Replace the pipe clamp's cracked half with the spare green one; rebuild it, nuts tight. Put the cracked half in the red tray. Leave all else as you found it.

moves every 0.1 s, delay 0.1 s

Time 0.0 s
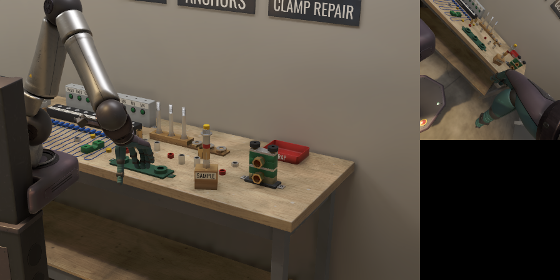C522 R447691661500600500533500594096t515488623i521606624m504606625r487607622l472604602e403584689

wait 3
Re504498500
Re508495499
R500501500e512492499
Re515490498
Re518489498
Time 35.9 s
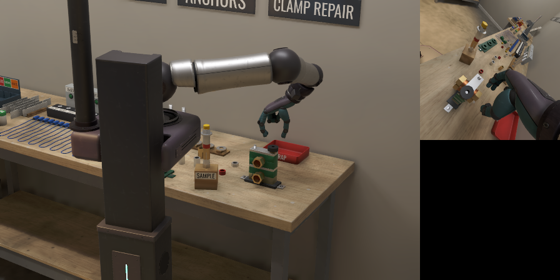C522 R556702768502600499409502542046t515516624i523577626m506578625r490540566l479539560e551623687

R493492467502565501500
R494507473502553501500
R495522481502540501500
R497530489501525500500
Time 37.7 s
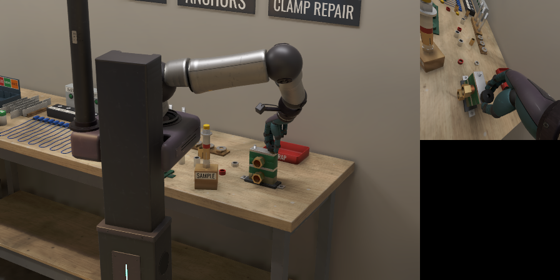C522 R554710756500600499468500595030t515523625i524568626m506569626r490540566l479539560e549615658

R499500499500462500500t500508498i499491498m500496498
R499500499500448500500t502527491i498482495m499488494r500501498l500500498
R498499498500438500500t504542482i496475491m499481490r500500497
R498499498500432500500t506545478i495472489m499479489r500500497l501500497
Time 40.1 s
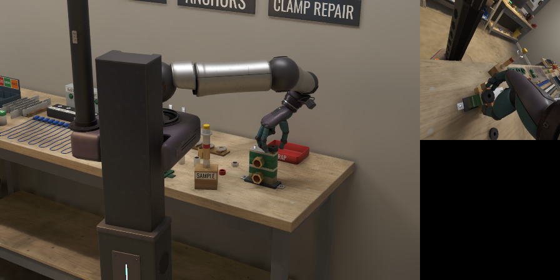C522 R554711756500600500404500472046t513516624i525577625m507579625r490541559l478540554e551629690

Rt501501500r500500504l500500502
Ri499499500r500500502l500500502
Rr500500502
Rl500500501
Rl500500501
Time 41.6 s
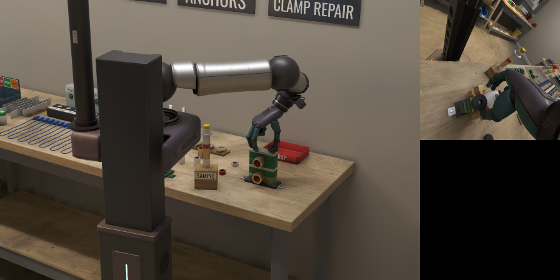C522 R546711759500600500404500472053t512509624i524577625m507578625r490540566l479539560e551629691

R487499477t505511500
R498499474t507509500
R510499476t509505501
R519500482t508499501
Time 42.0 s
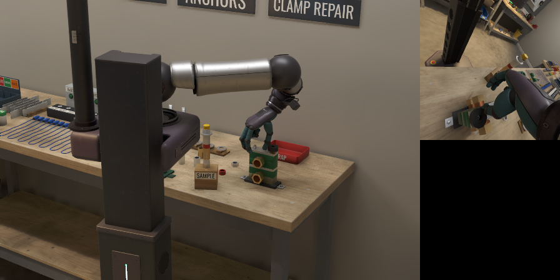C522 R542711753500600500404500471038t512524623i524577625m507578625r490540566l479539560e552627685

R523500492t507494501
R524500502t504491501
R519500513500500500500t501489501
R512500520t497488501
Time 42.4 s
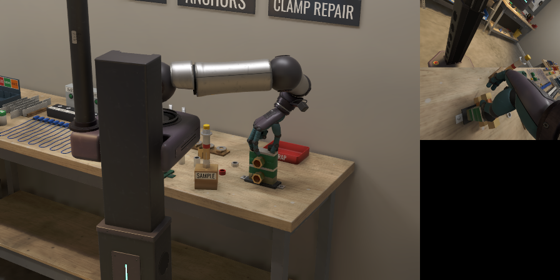C522 R549711750500600500404500472038t523524624i524577625m507578625r490540566l479539560e552627683

R500500523t494490501
R490500522t491493500e498507519
R481499516t490498500
R475499507t490503499
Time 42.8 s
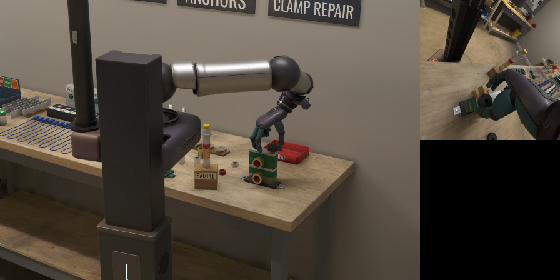C522 R549711757500600500404500472055t518507625i524577625m507578625r490540566l479539560e551629690

R475498496t493508499
R478498486t497511499
R488498479t501512500
R497499475t505511500
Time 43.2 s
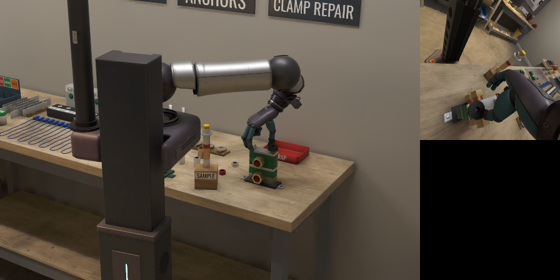C522 R542711756500600500404500471049t506513623i524577625m507578625r490540566l479539560e552628687

R509499476t508508501
R518500481t510502501
R524501491t510497502
R525501502t508491502
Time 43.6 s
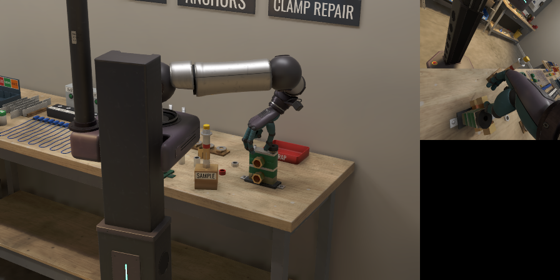C522 R545710750500600500404500471034t515528623i524577625m507578625r490540566l479539560e552627682

R520501513t504487502
R512500521t499486501
R501500524t496487501
R490499523t493491500
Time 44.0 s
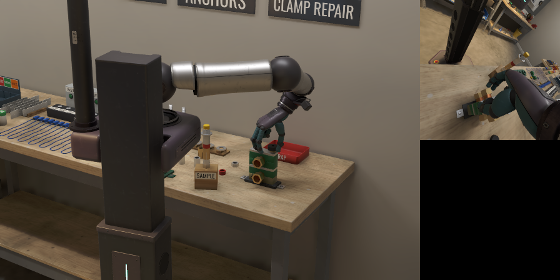C522 R551710753500600500404500472045t524517625i524577625m507578625r490540566l479539560e552628686

R481499516t491497500
R475499507t490502499
R475498496t492507499
R478498486t496511500
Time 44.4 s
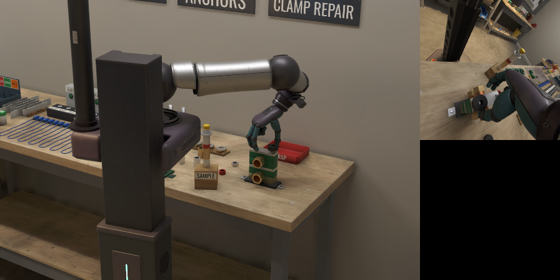C522 R546711758500600500404500472057t513505624i524577625m507578625r490540566l479539560e551628690

R487498478t501513500
R497499474t505513500e502498475
R509499476t509510500
R519500481t510503501
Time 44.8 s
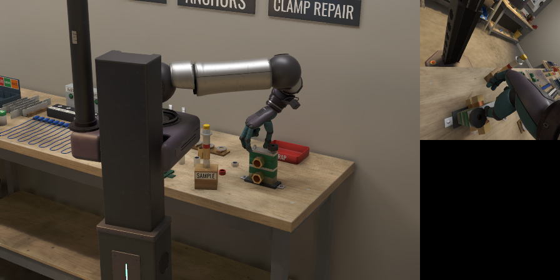C522 R542710753500600500404500471041t507521623i524577625m507578625r490540566l479539560e552627685

R524500492t510497501
R525501502t508492502
R520501513t504488502
R512500521t499486502
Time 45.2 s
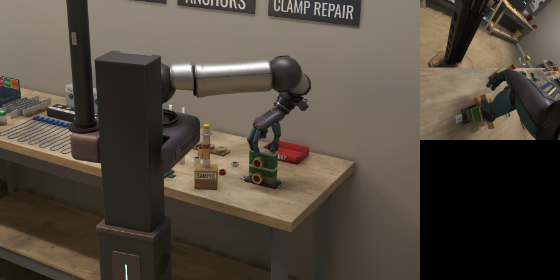C522 R549710750500600500404500472036t522526623i524577625m507578625r490540566l479539560e552627683

R501500524t495488501
R490499523t492492500
R480499516t491497500
R475499507t491502500
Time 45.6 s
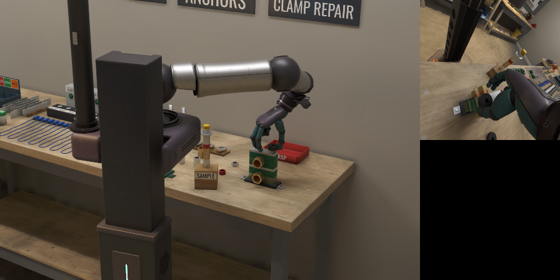C522 R549710758500600500404500472055t519507625i524577625m507578625r490540566l479539560e551629690

R475499496t493507500
R478499486t496511500
R487499478t500512500
R497499474t505512500
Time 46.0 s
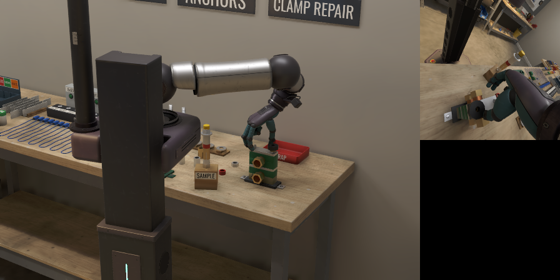C522 R542710756500600500404500471050t506512624i524577625m507578625r490540566l479539560e551627687

R509499476t509509500
R519499481t511504500
R524500492t511497501
R525501502t508492501
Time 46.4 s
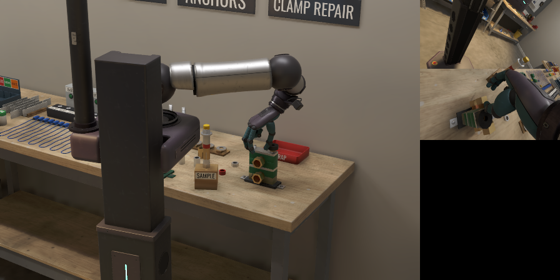C522 R546709750500600500404500471034t516528623i524577625m507578625r490540566l479539560e552626682

R520501513t504488502
R512500521t499486502
R501500523t495488501
R490499523t492491500
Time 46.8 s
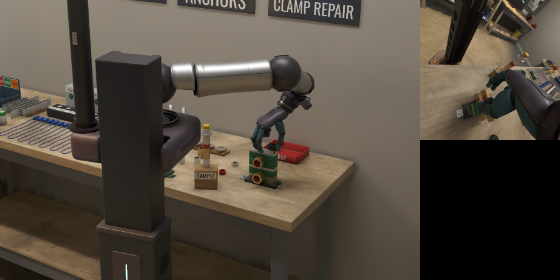C522 R551710753500600500404500472045t524517624i524577625m507578625r490540566l479539560e552627686

R481499516t491496500
R475499507t490502500
R475499496t492507500e501498489
R477499487t496511500e502498482
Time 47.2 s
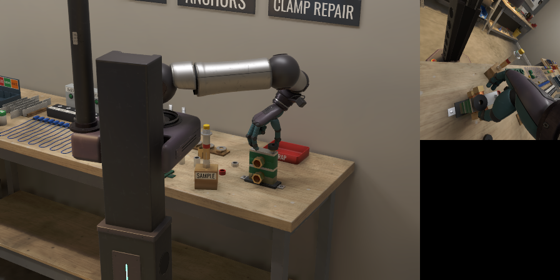C522 R545710758500600500404500472057t511505624i524577625m507578625r490540566l479539560e551627690

R480499484t501513500
R483499487t505512500
R492499503t507509500
R504499519t505503500
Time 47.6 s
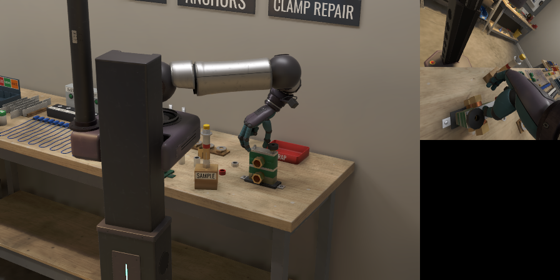C522 R540709755500600500404500471043t512519624i524577625m507578625r490540566l479539560e552627686

R519498525t503498500
R532498518
R537497499
R535497483
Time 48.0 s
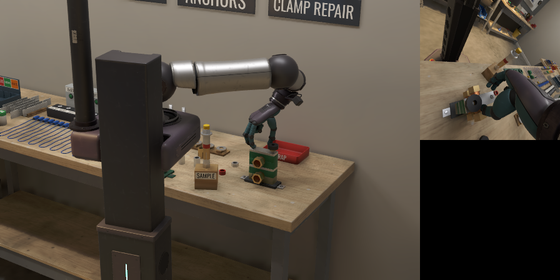C522 R548709761500600500404500472045t515517624i524577625m507578625r490540566l479539560e551629693

R524498481
hold
hold
hold
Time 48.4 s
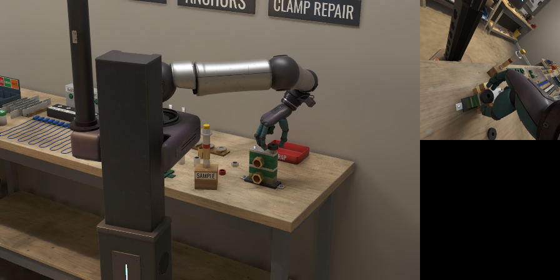C522 R554709756500600500404500472045t515517624i524577625m507578625r490540566l479539560e551629690

hold
Rt500504500i500494500m500495500
R499499499i500490500m500490500
R499499499500499500500t500504500i500495500m500495500
R499499499500498500500t500503500i500496500m500495500
